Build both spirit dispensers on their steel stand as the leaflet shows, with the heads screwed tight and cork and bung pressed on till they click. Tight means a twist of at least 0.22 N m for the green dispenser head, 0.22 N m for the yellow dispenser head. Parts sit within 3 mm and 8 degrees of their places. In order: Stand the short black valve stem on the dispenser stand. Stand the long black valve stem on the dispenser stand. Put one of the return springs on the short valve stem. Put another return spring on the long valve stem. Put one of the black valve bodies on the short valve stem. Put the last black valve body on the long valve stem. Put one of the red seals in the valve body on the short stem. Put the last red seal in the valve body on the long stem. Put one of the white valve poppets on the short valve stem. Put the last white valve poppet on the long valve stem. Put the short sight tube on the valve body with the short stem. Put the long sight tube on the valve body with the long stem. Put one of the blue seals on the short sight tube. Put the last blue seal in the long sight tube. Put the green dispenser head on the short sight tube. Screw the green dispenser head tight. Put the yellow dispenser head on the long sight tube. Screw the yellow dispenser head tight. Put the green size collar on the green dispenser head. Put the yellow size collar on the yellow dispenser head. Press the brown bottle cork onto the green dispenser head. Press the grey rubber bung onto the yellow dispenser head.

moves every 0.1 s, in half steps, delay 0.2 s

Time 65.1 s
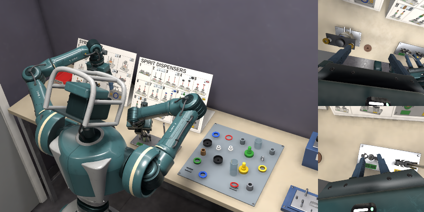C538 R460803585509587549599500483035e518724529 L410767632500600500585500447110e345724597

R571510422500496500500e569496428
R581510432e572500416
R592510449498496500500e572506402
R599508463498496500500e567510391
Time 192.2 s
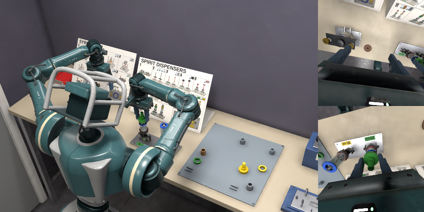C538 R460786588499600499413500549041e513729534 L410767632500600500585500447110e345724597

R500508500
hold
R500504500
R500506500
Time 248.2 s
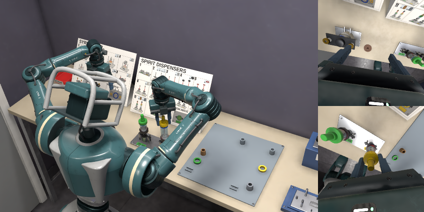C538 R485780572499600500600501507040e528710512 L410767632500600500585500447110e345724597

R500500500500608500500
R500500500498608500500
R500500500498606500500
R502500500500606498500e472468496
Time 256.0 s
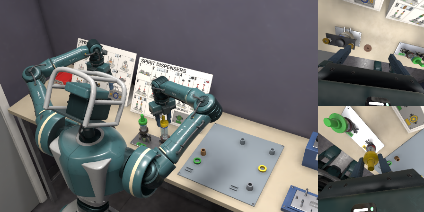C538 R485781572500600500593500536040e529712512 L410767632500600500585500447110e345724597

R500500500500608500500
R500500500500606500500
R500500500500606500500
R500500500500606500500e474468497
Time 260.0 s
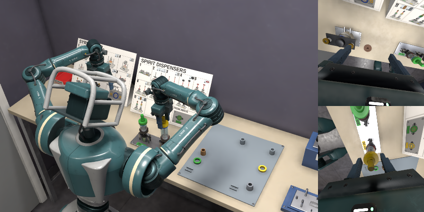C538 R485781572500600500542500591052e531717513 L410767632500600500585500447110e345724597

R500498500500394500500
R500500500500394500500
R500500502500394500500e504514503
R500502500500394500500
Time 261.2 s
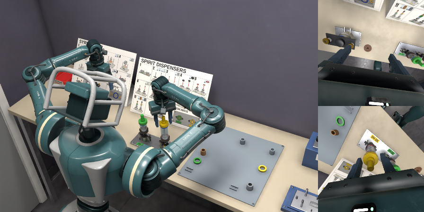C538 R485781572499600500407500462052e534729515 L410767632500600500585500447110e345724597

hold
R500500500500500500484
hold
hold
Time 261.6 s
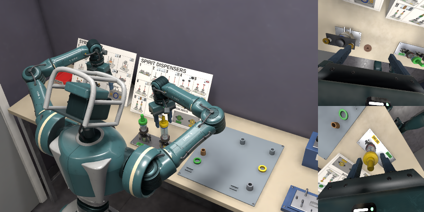C538 R485781572499600500412500453052e535730515 L410767632500600500585500447110e345724597

hold
R500500500500508500500
R500500500500546500494
R500500500500586500500e496484499
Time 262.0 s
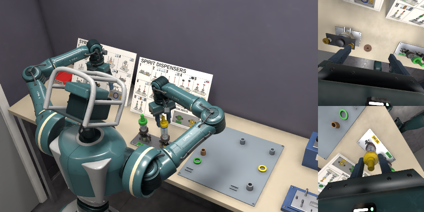C538 R485781572499600500412500453041e535730515 L410767632500600500585500447110e345724597

R500500500500602500500
R500500500498606500500
R500500500498606500500e494482499
R500500500500606500500
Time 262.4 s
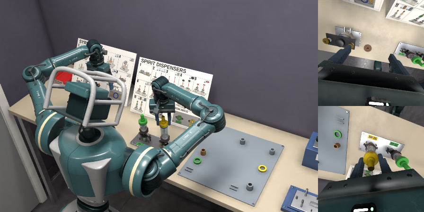C538 R485781572499600500401499514040e534727514 L410767632500600500585500447110e345724597

R500500500500606498500
R500500500500606498500
R500500500500606500500e495478495
R500500498500606500500
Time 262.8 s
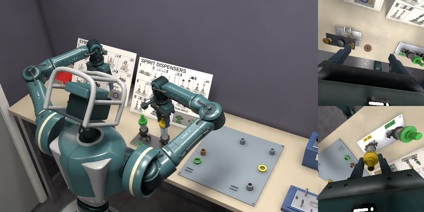C538 R485781572500600500442500581040e533724514 L410767632500600500585500447110e345724597

R500500498500606500500
R500500500498606500500
R500500500498606500500e490476498
R500500498498606500500
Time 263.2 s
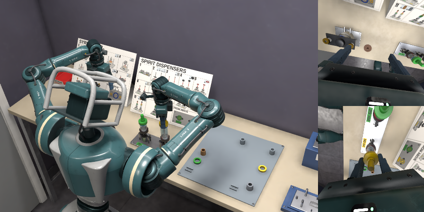C538 R485781572499600501518499598040e532720513 L410767632500600500585500447110e345724597

R500500498500606500500
R500500500500606500500
R500500500500608500500e486474497
R498500500498608500500
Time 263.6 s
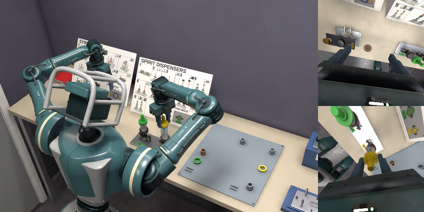C538 R485781572500600501584500555040e531715512 L410767632500600500585500447110e345724597

R498500500500606500500
R500500500500606500500e485474495
R500500500500606500500
R500500500500606500500
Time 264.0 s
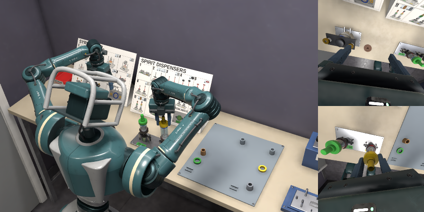C538 R485781572500600500597500477040e528710512 L410767632500600500585500447110e345724597

R500500500500606500500
R500500500500606500500e476468497
R500500500500606500500
R500500500500606500500
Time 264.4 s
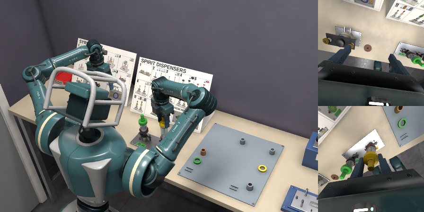C538 R485781572500600500551500414040e524705511 L410767632500600500585500447110e345724597

R500500500500606500500
R502498500500606500500
R502498500498606498500
R500498500498598498500
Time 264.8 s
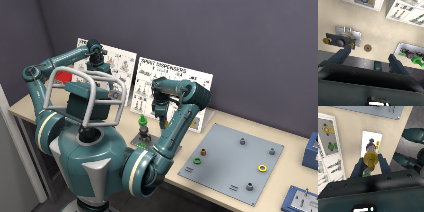C538 R485781572499600500473500404040e518698511 L410767632500600500585500447110e345724597

R500498500500562500500
hold
hold
hold
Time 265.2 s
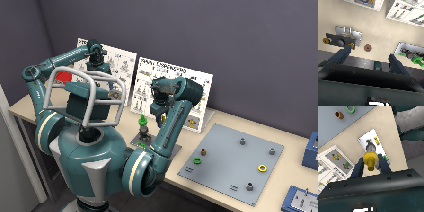C538 R485781572500600500425500434040e512693510 L410767632500600500585500447110e345724597

R500500500500500500512
hold
hold
hold
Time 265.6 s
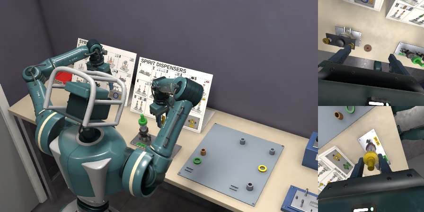C538 R485781572499600500425500434046e512693510 L410767632500600500585500447110e345724597

R500500500500492500500
R500500500500454500500
R500500500500416500500
R500500500500398500500
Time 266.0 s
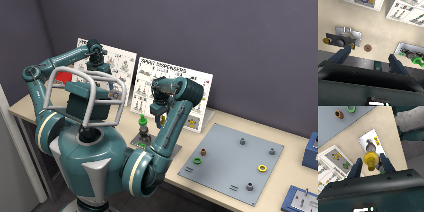C538 R485781572499600500430500429052e512693510 L410767632500600500585500447110e345724597

R500502500500394500500
R498502500500394500500e524524503
R498500500500394500500
R500500500500394500500
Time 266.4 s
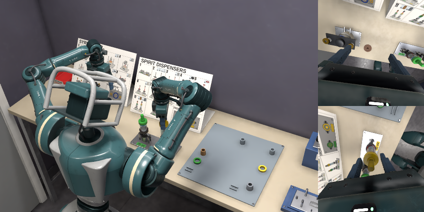C538 R485781572499600500499500400052e519699511 L410767632500600500585500447110e345724597

R502500500500394500500
R500500500500394500500
R498500500500394500500
R500502500500394500500e516524503
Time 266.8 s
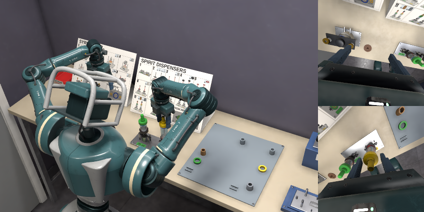C538 R485781572500600500571500430052e524705511 L410767632500600500585500447110e345724597

R500502500500394502500
R500500500500394502500
R500500500500394500500
R500500500500394500500e508518502
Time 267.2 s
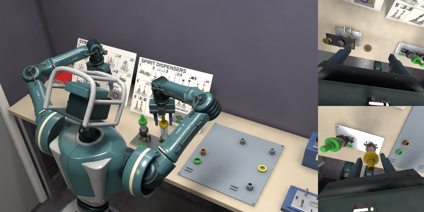C538 R485781572500600500600500503052e528711512 L410767632500600500585500447110e345724597

R500500500500394500500
R500500500500394500500
R500500500500394502500
R500502500500394502500
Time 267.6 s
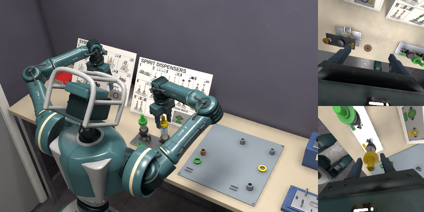C538 R485781572500600500567500574052e530716513 L410767632500600500585500447110e345724597

R500500502500394500500e505514503
R500500500500394500500
R498500500500394500500
R500502500500394500500
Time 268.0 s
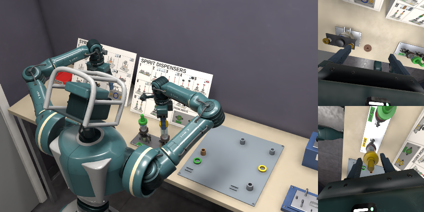C538 R485781572500600500492500600052e532721513 L410766632500600500585500447110e345724597

R500500500500400500500
R500500500500438500500e500504502
R500500500500478500500
hold
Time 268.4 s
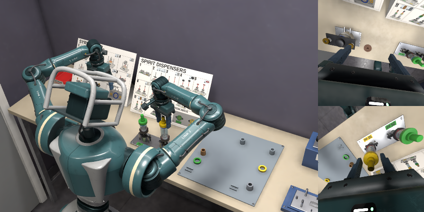C538 R485781572500600500427500568052e534725514 L410767632500600500585500447110e345724597

hold
R500500500500502500484
hold
hold
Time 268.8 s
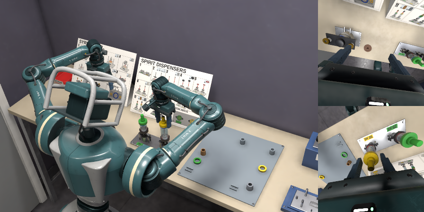C538 R485781572500600500424500565052e534724514 L410767632500600500585500447110e345724597

hold
R500500500500506500500
R500500500500542500494
R500502500500580500500
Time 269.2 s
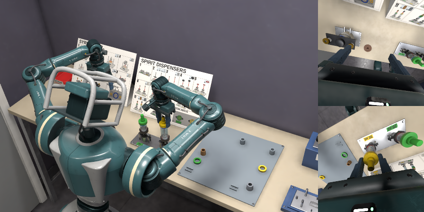C538 R485781572500600500425500566041e534724514 L410767632500600500585500447110e345724597

R500502500500598500500
R500502500500600500500e495480497
R500502500500600500500
R500502500500602500500
